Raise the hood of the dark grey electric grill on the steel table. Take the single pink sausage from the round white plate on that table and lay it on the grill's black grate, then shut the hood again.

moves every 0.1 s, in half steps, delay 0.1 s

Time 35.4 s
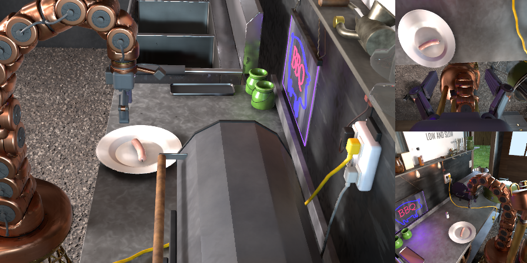C532 R457682562500600500504500400096e400623561

hold
R500496500
R500488500e500488500
R500478500e500476500
R500466500e500464500
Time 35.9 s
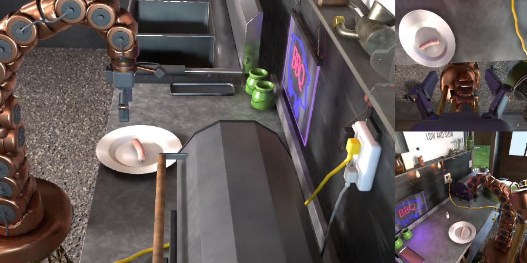C532 R457680562500600500504500400096e400622561

R500456500e500458500
R500448500e500454500
R500446500e501454498
R500452500e500456500
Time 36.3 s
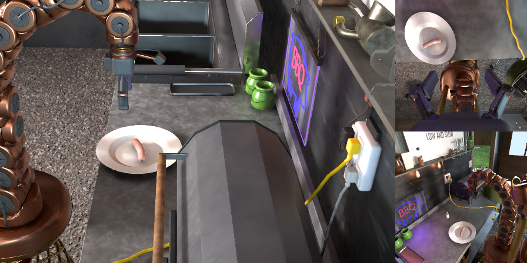C532 R457670562500600500504500400096e400614561

R500456500e500456500
R500456500e500456500
R500456500e500456500
R500456500e500456500
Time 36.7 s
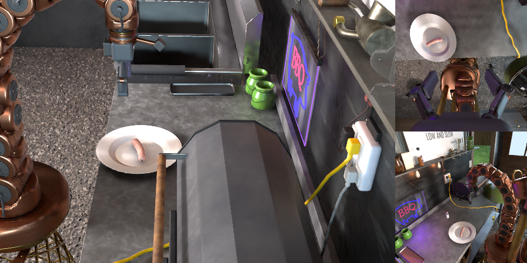C532 R457661562500600500504500400096e400604561

R498456499e500456500
R500458500e500458500
R500458500e500458500
R501458498e500458500
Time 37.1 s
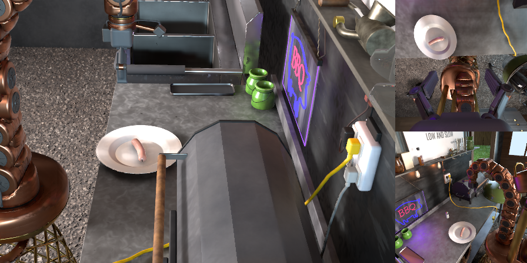C532 R457652562500600500504500400096e400595561

R501458498e500458500
R500460500e500458500
R500458500e499458502
R500456500e500458500
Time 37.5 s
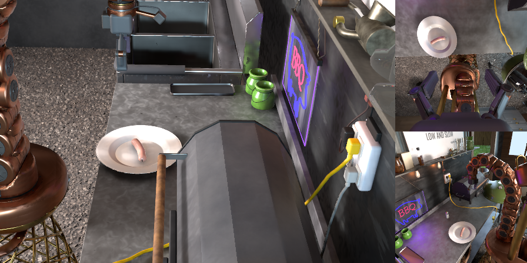C532 R457643562500600500504500400096e400586561

R500458500e500458500
R500462500e499458502
R500470500e497458500
R500480500e497472500
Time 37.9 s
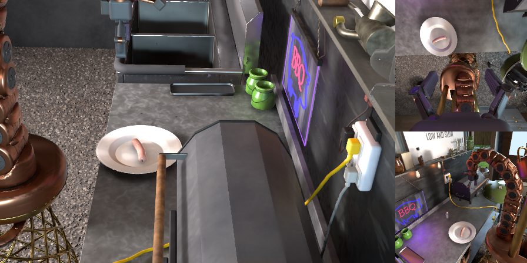C532 R457635562500600500504500400096e400578561

hold
hold
hold
hold
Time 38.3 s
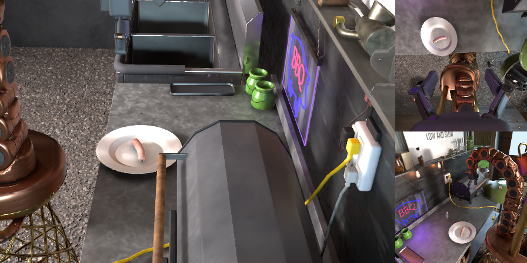C532 R457633562500600500504500400096e400574561

R503508482506510495460
R507516463511520488460
R511526441517530483460
R518530429521538481460
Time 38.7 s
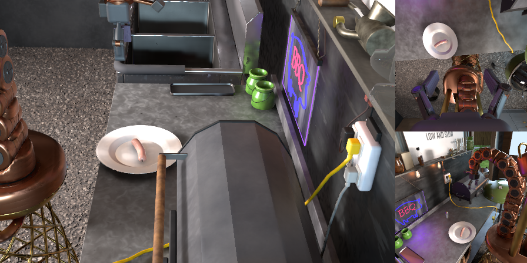C532 R458636557505600505495506400089e398574557

R519536417524544478460
R521536414525546473461
R520536413525546473500
R521536411525548473500
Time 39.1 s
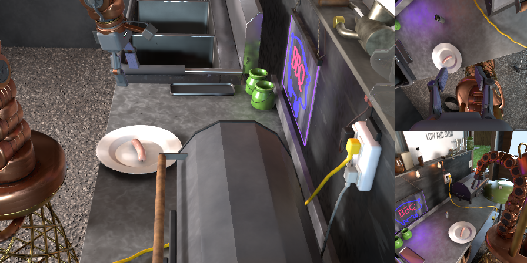C532 R463643540525595519467526409055e391578542

R519540410526548475500
R519538410526548472500
R520538408525548473500
R520536408525548473500
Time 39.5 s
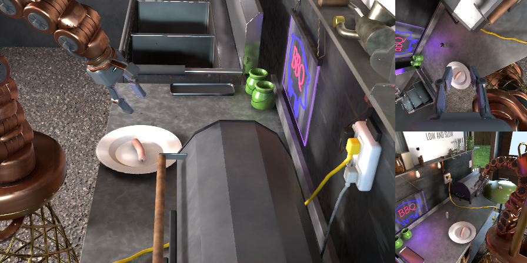C532 R468651522548584524447550431038e383585526

R519538410526548475500
R520536408525548473500
R518538409523548475500
R518538409525548476500
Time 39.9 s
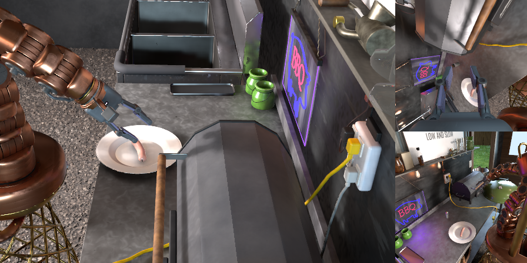C532 R472659504569570520440570462038e376595513

R516534417524544478500
R514530431520538480500
R509522447513530485500
R506514462509522492500
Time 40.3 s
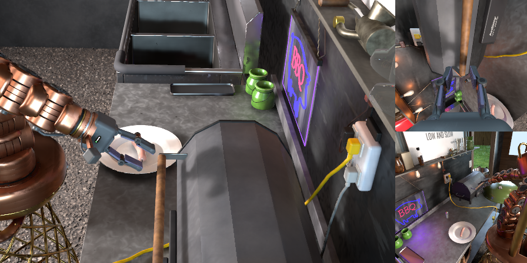C532 R475665489582557510444582489038e371607502

R501508481504512495500
R499504494501504498500
R500500500
hold
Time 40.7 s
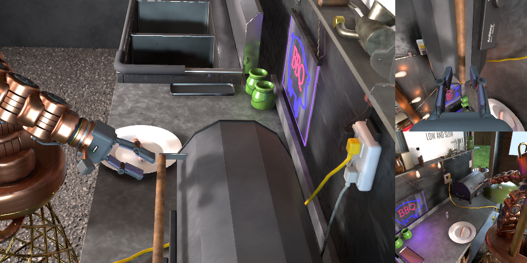C532 R476667484585553504447585498038e370611500

hold
hold
R526518502
R552536501
R559540501
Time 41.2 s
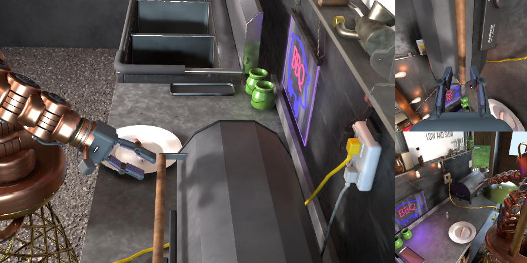C532 R478668484585553504447585498038e372611499

R547530500500502500475
R529520501
R514510501
R506502499
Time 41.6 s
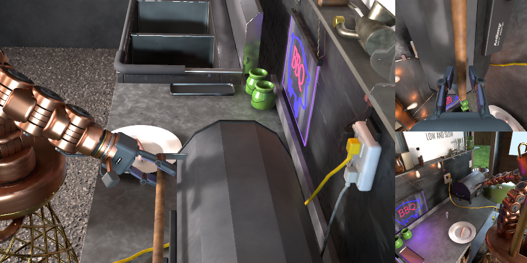C532 R487675485584554504446584498034e382615495

hold
hold
R508480499500500497500
R513456499500500497495
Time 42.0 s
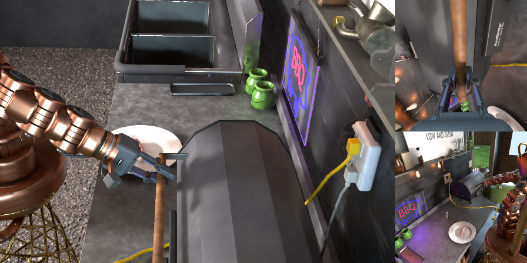C532 R488676485584554504447584498018e382615494

R523430499
R533414499498500496500
R544404500499500494500
R553400499500500493500
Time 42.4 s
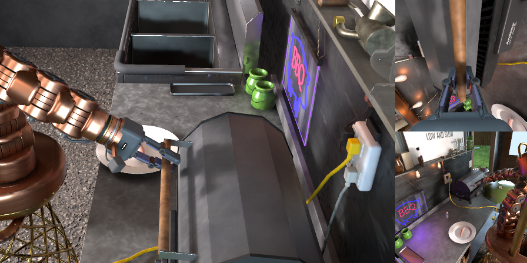C532 R491663485585553504447585498018e385607499

R562402501
R569404501498502493500
R576410501499502492500
R582412501
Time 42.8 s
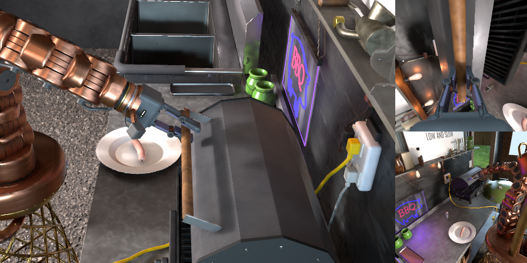C532 R502644485585552505448586498018e394597505

R585422503500500493500
R590426502
R595434503499500492500
R599440504499502492500
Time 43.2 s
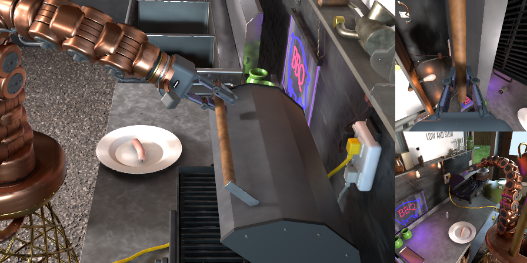C532 R519627486587549505451587498017e410592508

R602448503
R605454503499500492500
R596466504
R579476504499500492500
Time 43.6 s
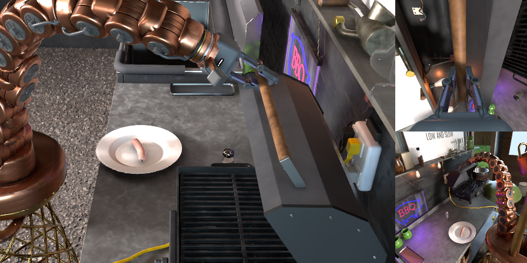C532 R540616487588547504453588498018e431594511

R559486504
R539492504500500497520
R523496502500500497500
hold
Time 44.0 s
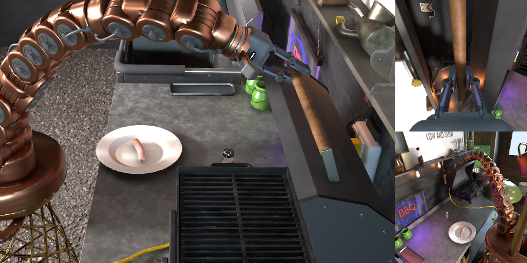C532 R552612487589545504455589498017e445600511

R501498498
hold
hold
R500500500
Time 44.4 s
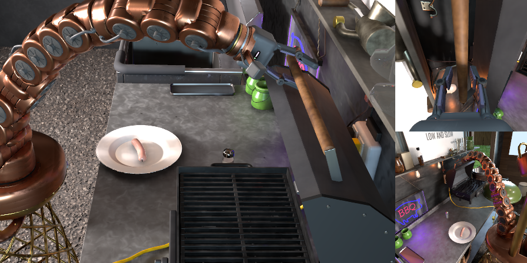C532 R554612488590544504456590498038e446600511

hold
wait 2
R472486497
R444474498
R421468506500500503500
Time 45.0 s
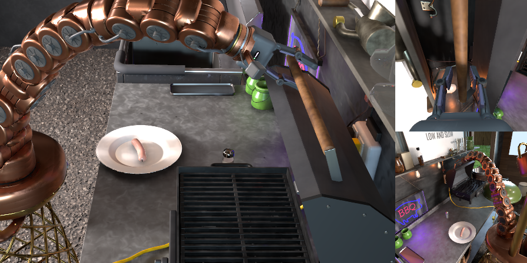C532 R554612488590544504456590498038e445599511

R420488521500498507500
R424508539498496513500
R431530556499496519500
R443552570498496523500
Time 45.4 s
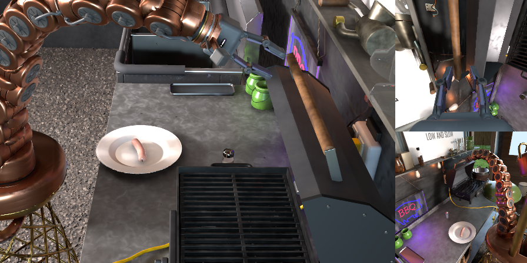C532 R536608491589546504454589497038e428590514

R449562576498496523500
R451568580497494525500
R451568583495494526500
R449568582497494528500
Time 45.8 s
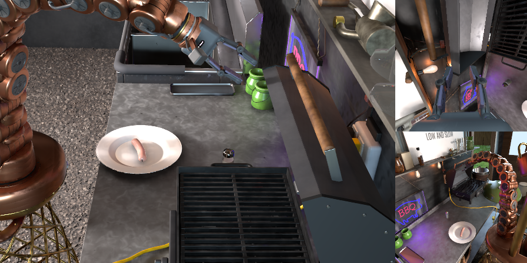C532 R525620506581558505443582494038e418585525

R451568580498494526500
R448570581498494526500
R449568582498496526500
R449568582498496526500
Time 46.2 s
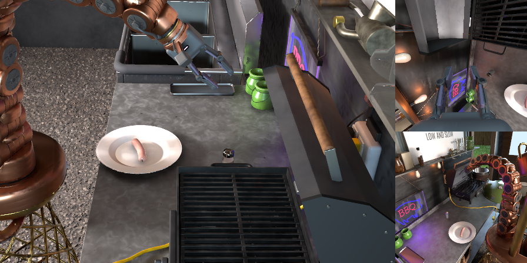C532 R514633523571570506431571490038e413583537

R449566582497494525500
R449570582497494525500
R451570583498494526500
R448566584498494526500
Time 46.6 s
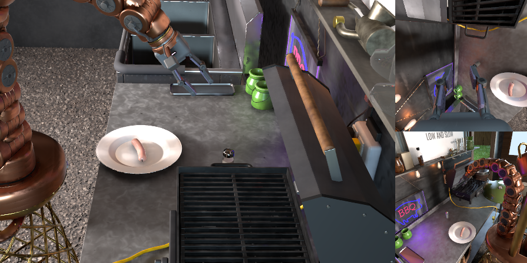C532 R504647540559580506421559486038e410584550

R447568582498496526500
R448566581497496525500
R449566582497494525500
R449568582497494525500
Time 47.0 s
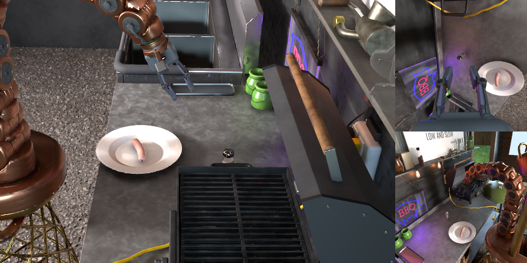C532 R493661557545589505413545482038e409586564

R449568582498494526500
R449568582498496526500
R448568584497496525500
R449568582498494523500
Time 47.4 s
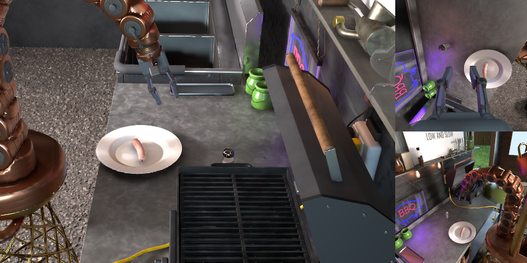C532 R482674573530595504407530478038e409591577

R451568580498494523500
R453572574499496522500
R455578571497496520512
R457584565499496519500
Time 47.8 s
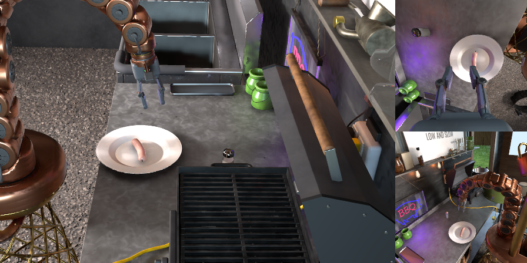C532 R472689589516599502405516474038e410597590

R462588562500498517500
R468584551499498514500
R475576541500498510500
R480562530501498508500
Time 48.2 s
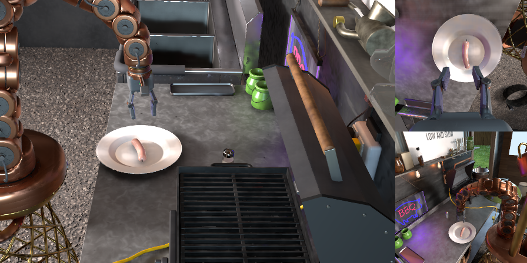C532 R464706602504600500404504473050e415606600

R486542519501498506500
R493520510
R498508503
hold
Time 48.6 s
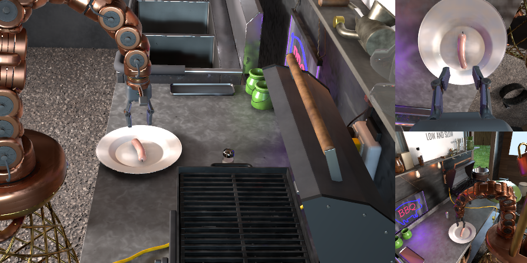C532 R461716606500600500404500471050e418611604

hold
hold
R503526490500498500500
R506554482500494500500
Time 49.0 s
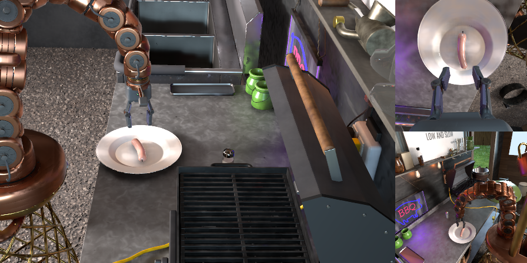C532 R461716606500600500404500471050e418611604

R505578479500492500500
R505584486500494500494
R502572491
R500552497501500498470
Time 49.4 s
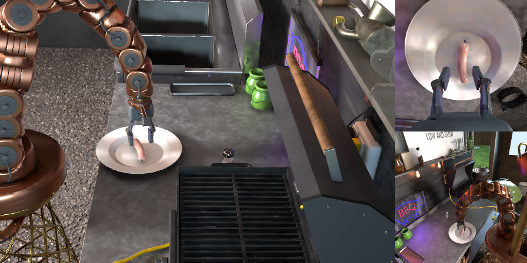C532 R463730603499600500405499467050e428618603

R500528500
R500516500
hold
hold
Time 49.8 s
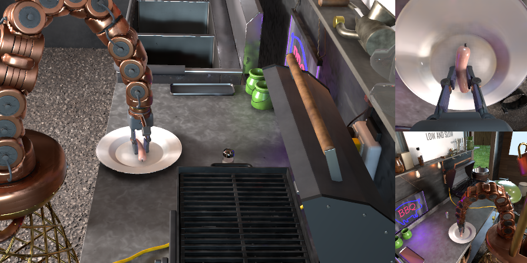C532 R462738602500600500405500467020e433623603

hold
hold
R500478500
R500452500
R500426500
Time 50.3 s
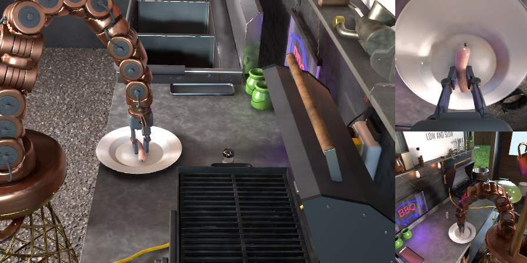C532 R463737602500600500405500467020e432622602

R500416500
R500442497
R501478498499500502500
hold
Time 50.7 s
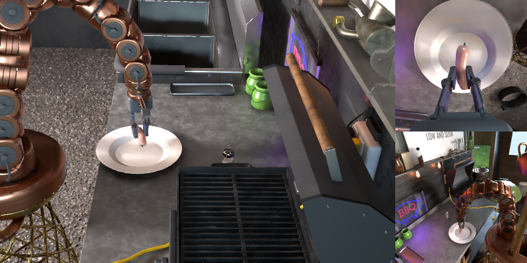C532 R462722602501600501406501467020e423613601

hold
hold
R509480477500502500500
R519458454500504500500
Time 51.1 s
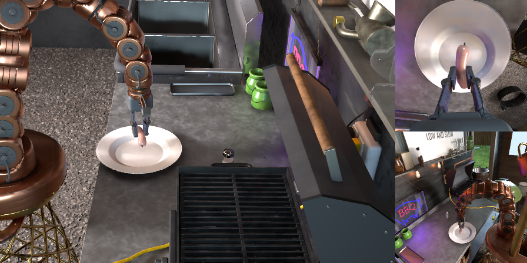C532 R463722602500600500406500467020e423613601

R530440433501506498500
R534434423501506498500
R535430416498508499500
R536428415498508499500
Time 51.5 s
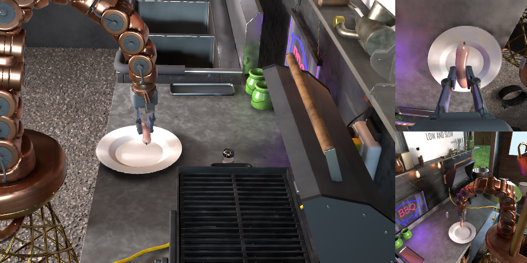C532 R468711590501600501404501471020e424607592

R535428416500508500500
R539428414500508500500
R536430415498508499500
R537428416498508499500
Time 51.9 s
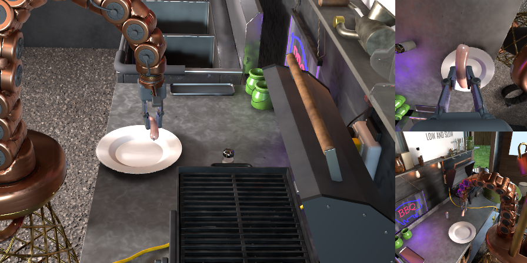C532 R475695573502600501403502476020e425599580

R535430416500508500500
R539432414500508500500
R535438412500508500500
R539446410498508499500
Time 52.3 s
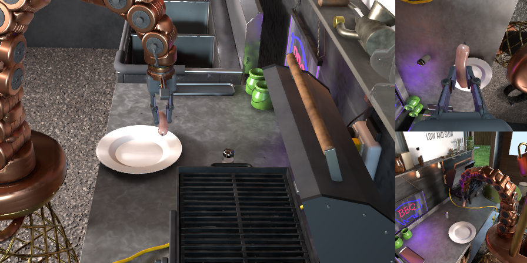C532 R483680556502600501402503482020e428594568

R539458407498508499500
R543468405500506497500
R542484399501506498500
R544494396498506499500
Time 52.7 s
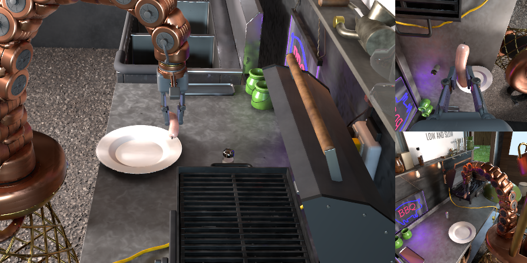C532 R491670537503600501401503487020e435591553

R546504394498506499500
R546512394
R548514391500504497500
R545516392500506497500
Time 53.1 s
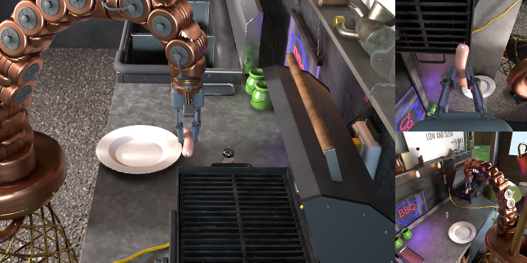C532 R499670518503600500401503490020e445596536

R544518393500506497500
R544520396500504497500
R542532406500504497500
R534544421
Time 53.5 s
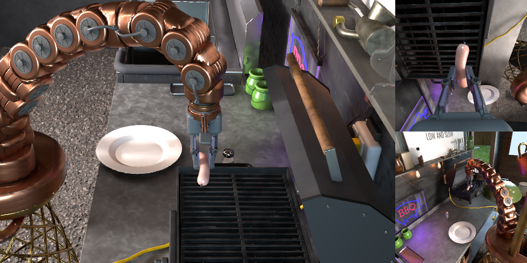C532 R509672496504600501400504494020e455605517

R526552442
R520556460
R512546477
R508536486
